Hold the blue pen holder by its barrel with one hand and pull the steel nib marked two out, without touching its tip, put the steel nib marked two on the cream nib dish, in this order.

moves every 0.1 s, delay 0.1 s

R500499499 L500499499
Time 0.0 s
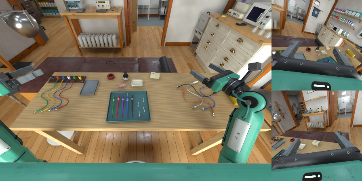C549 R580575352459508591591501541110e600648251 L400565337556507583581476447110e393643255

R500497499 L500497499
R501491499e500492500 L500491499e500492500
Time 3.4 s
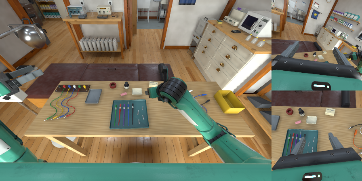C549 R523614346486577563597499523074e600629292 L400565337556507583581476447110e394643255

R460528494498503501500e493483524
R460529494499503501490e489483524
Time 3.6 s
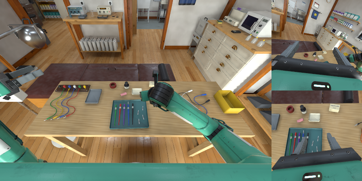C549 R514620345488577562598499520064e598626297 L400565337556507583581476447110e394643255

R462529494500503501500e486485522
R463530493500504501491e485480526
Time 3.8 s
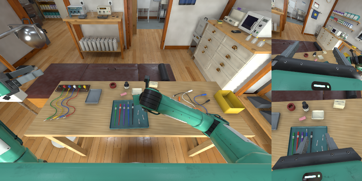C549 R506626344490577563599499517054e595622302 L401565337556507583581476447110e394643255

R466533492501505502500e485470532
R469534492503505502500e483464534
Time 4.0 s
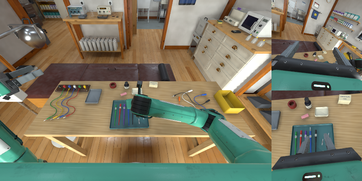C549 R500631343492577564599499514045e594620305 L400565337556507583581476447110e394643255

R476533492504504501500e481464531
R483530492503503501500e481467526
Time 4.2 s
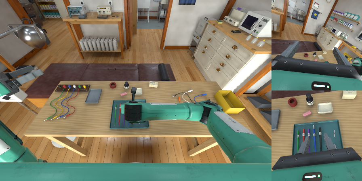C549 R494639341494574567599500510045e590612312 L401565337556507583581476447110e394643255

R491524493502502501500e485475518
R497517494502501501500e490483511
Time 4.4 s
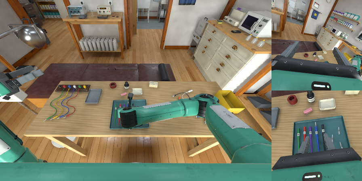C549 R490647340495572569600500507045e584603320 L401565337556507583581476447110e394643255

R500509496e495491506
R500503498
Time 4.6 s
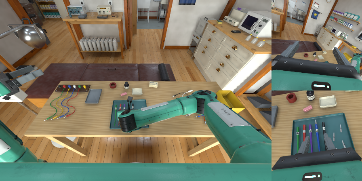C549 R490649339495571570600500507045e583601321 L401565337556507583581476447110e394643255

hold
hold
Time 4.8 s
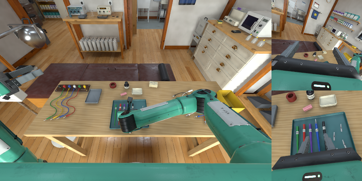C549 R490649339495571570600500507045e583600321 L401565337556507583581476447110e394643255

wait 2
R501498498
hold
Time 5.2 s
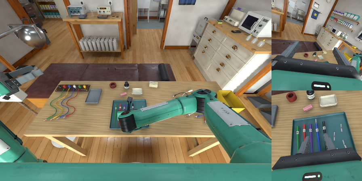C549 R490649339495572570600500507045e583601321 L401565337556507583581476447110e394643255

hold
R501499499
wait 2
R501505505500500500475e498492504
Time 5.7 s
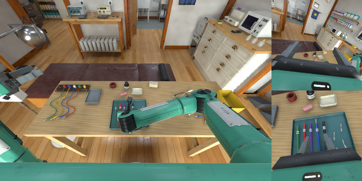C549 R490649339495572570600500507045e583601321 L401565337556507583581476447110e394643255

R501512511e496485507
R500517513500501500500e494484508
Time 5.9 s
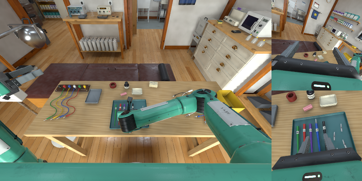C549 R490650340495572570600500507022e582597323 L401565337556507583581476447110e394643255

R500519511e492486507
R501518507e492487507
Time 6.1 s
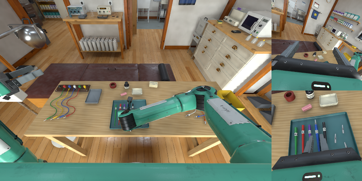C549 R490654343495572570600500507020e581596324 L401565337556507583581476447110e394643255

R502514504e492488506
R501510501e494494503
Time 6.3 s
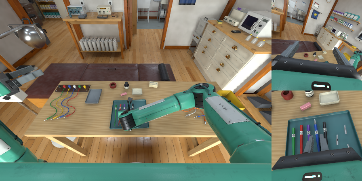C549 R490658345496571570600500506020e579593325 L401565337556507583581476447110e394643254

R501506500e497498501
R501504499e499501500
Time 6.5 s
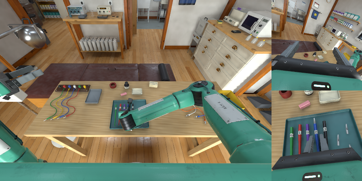C549 R490661345496572570600500506020e578592326 L401565337556507583581476447110e394643254

R501501499500500500480e500503499
R501499499e500502499
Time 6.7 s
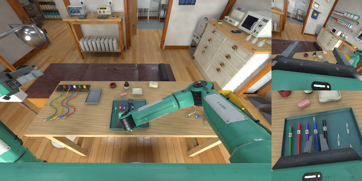C549 R490661345496572570600500506017e578592326 L401565337556507583581476447110e394643255

hold
hold
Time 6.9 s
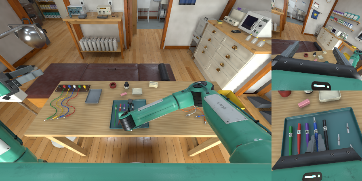C549 R490661345496572570600500506009e578592326 L401565337556507583581476447110e394643255

R501498499 L503500499500501501500
R501490499 L512505501500504503500
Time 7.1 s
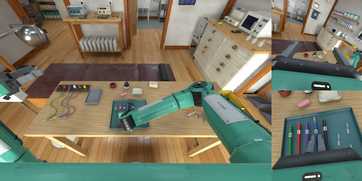C549 R490662345496572570600500506009e578592326 L401565337556507583581476447110e394643255

R502480499500499500500 L522511503499508506500
R503471498501494498500 L532517504499513510500
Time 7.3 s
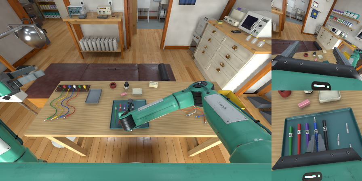C549 R490660345496572570600500506009e578591326 L403566338558508581580477445110e394643254

R503468497502487497500e512469508 L537520504499517513494
R503469497503482495500e515467507 L537521503500518515500
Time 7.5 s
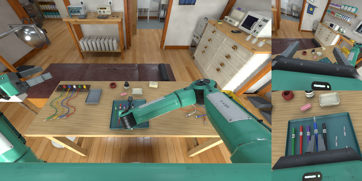C549 R490652345492571570599498513009e581584328 L411571339566515574575484436110e393642255

R504473497504479494500e519466505 L534519503501519515484
R504476496504478495500e519468502 L533519502501519515500
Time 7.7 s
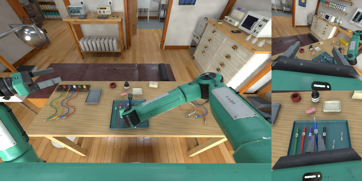C549 R491647345487570570597495523009e583580329 L417575340572520567569490428104e392642255

R504477496504478495500e520466501 L531519502502519515490
R504479496504478494500 L530518502503519515500
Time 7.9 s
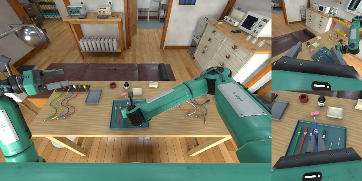C549 R491642344478569569592490539009e587573329 L424579341578528556559498419093e389640257

R504479495504477494500 L529517501504520515489e494490520
R505479495504478495500 L528518501504520514500
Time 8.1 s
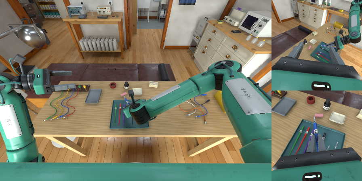C549 R492637343468568566581483556009e594562329 L432584342582538542543508410074e387636263

R507479495504478495500 L529518502505519513489
R508478494503478494500e521461492 L529518502506519513500e495488519
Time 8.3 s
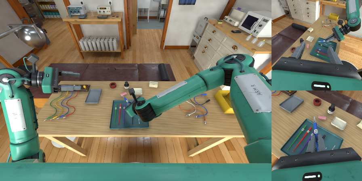C549 R493633342462567564573479565009e596559328 L437587342583544534531513406072e387635265

R509477492503478494500e523466489 L529518501507520513488e488483518
R508478493503482495500e526479487 L530519501507521512500e492484519
